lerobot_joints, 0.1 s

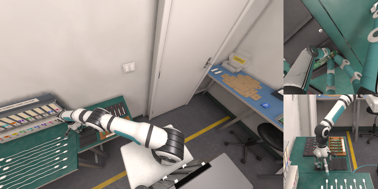R joints -48 83 39 0 57 48, 544 537 824, 1 0 -100, 100 0 1, 15, tips 0 -16 147, 113 -37 129, 9 12 146, -9 13 147, -113 -36 129. Torso joints 790. Base. Camera 13 160 1731, 58 -26 -77, -40 -92 0
{"j1.pos": -48.0, "j2.pos": 83.3, "j3.pos": 38.8, "j4.pos": -0.3, "j5.pos": 57.3, "j6.pos": 48.2, "grip.pos": 10, "thumb_x.pos": 0.0, "thumb_y.pos": -15.6, "thumb_z.pos": 146.8, "index_x.pos": 112.7, "index_y.pos": -36.6, "index_z.pos": 129.2, "middle_x.pos": 9.3, "middle_y.pos": 12.3, "middle_z.pos": 146.2, "ring_x.pos": -9.1, "ring_y.pos": 13.0, "ring_z.pos": 146.7, "little_x.pos": -113.0, "little_y.pos": -36.5, "little_z.pos": 128.9, "t1.pos": 790.1, "forward.pos": 0.0, "left.pos": 0.0, "turn_left.pos": 0.0}

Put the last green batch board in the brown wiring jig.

{"j1.pos": -48.2, "j2.pos": 82.9, "j3.pos": 40.0, "j4.pos": -0.2, "j5.pos": 56.8, "j6.pos": 48.3, "grip.pos": 10, "thumb_x.pos": 0.0, "thumb_y.pos": -15.5, "thumb_z.pos": 146.8, "index_x.pos": 113.3, "index_y.pos": -36.8, "index_z.pos": 129.3, "middle_x.pos": 9.3, "middle_y.pos": 12.3, "middle_z.pos": 147.2, "ring_x.pos": -8.7, "ring_y.pos": 13.0, "ring_z.pos": 146.7, "little_x.pos": -113.5, "little_y.pos": -36.4, "little_z.pos": 128.3, "t1.pos": 789.9, "forward.pos": 0.0, "left.pos": -0.1, "turn_left.pos": 0.0}
